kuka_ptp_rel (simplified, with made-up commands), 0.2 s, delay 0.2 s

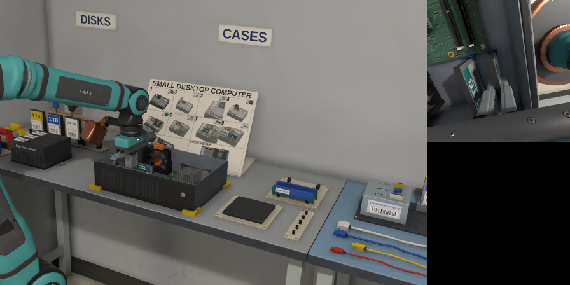R joints 34 -22 130 0 72 -102, 357 -198 862, 0 0 -100, -93 37 0, 9. Base. Camera -974 -510 1430, 94 5 -32, 6 -100 5

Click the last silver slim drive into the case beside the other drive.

GRIP(23.6)
